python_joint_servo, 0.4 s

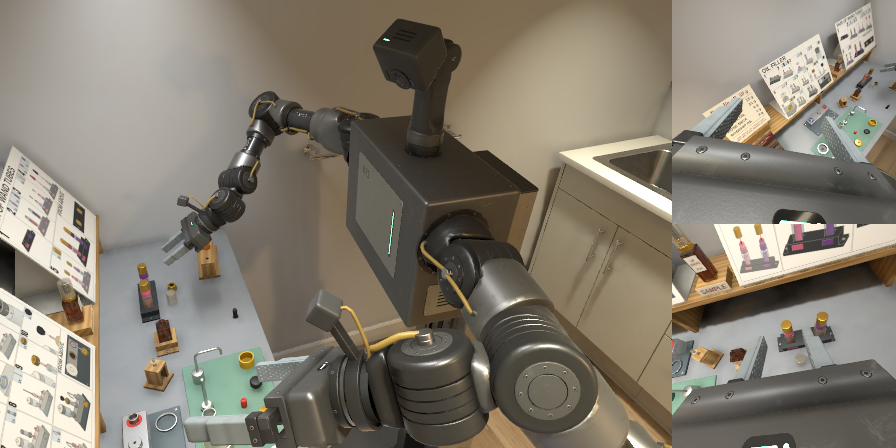R joints 76 69 -115 119 4 -46 -86, 557 -384 185, 81 5 -58, 7 -100 0, 50. L joints 13 84 37 128 -68 15 -94, 453 410 558, 77 -49 -42, -63 -69 -36, 110. Torso joints 852. Base. Camera 464 736 978, -27 -79 -55, -95 30 3
right.servo_j([1.330, 1.209, -2.011, 2.085, 0.063, -0.797, -1.507])
right.gripper.move(0.050)
left.servo_j([0.234, 1.467, 0.653, 2.234, -1.185, 0.255, -1.641])
left.gripper.move(0.110)
torso.move(0.852)
base.move(0.000, 0.000, 0.000)

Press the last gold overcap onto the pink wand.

right.servo_j([1.307, 1.233, -2.015, 2.119, 0.108, -0.808, -1.551])
left.servo_j([0.233, 1.467, 0.652, 2.233, -1.184, 0.254, -1.642])
